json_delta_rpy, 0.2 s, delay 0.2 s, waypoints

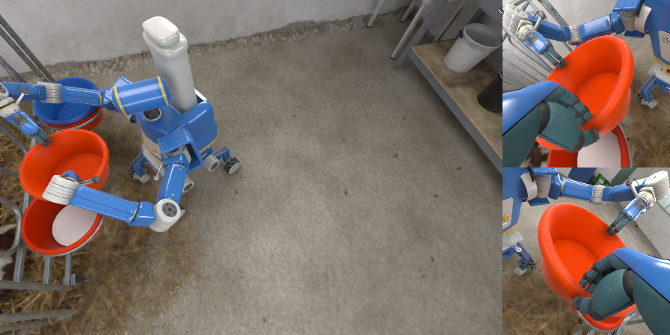R 455 -154 724, 0 1 -100, 1 100 1, 14, tips 16 36 123, 22 65 125, 5 65 124. L 454 153 725, 0 0 -100, 0 100 0, 14, tips 15 -36 124, 20 -65 125, 4 -66 125. Base. Camera 298 827 1640, -35 -29 -89, -71 71 5

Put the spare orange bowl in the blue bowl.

{"right": {"position": {"x": -1.3, "y": 1.7, "z": 1.7}, "rotation": {"roll": -0.5, "pitch": -0.1, "yaw": -0.5}, "grip": 0.00, "thumb": {"thumb_x": 2.5, "thumb_y": 24.8, "thumb_z": -11.3}, "index": {"index_x": -1.3, "index_y": -17.5, "index_z": -6.1}, "middle": {"middle_x": 0.1, "middle_y": -7.5, "middle_z": -2.7}}, "left": {"position": {"x": -1.4, "y": 1.6, "z": 1.1}, "rotation": {"roll": 0.0, "pitch": 0.1, "yaw": 0.0}, "grip": 0.00, "thumb": {"thumb_x": 2.2, "thumb_y": -25.9, "thumb_z": -11.9}, "index": {"index_x": -0.2, "index_y": 16.1, "index_z": -5.6}, "middle": {"middle_x": -0.2, "middle_y": 9.4, "middle_z": -3.6}}, "base": {"forward": -89.4, "left": -109.4, "turn_left": -17.1}}
